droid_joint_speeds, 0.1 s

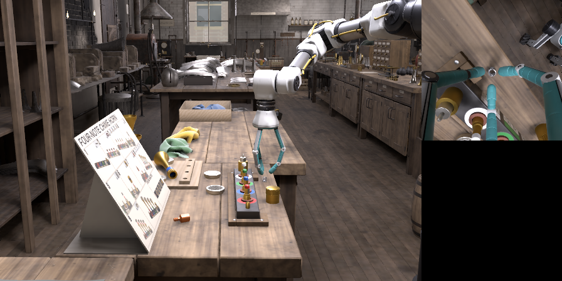R joints 10 85 -41 127 66 -69 -49, 358 -434 40, 0 0 -100, -5 100 0, 25, tips 0 -19 200, 16 9 200, -17 9 200. Torso joints 485. Base. Camera 1003 916 471, -31 -93 -22, -95 32 -1

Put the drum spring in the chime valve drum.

[-0.04, -0.16, -0.06, -0.13, -0.15, 0.02, -0.02, 0.86, 0.000, 0.000, 0.000, 0.000, 0.000, 0.000, 0.000, 0.000, 0.000, 0.000, 0.000, 0.000, 0.00]
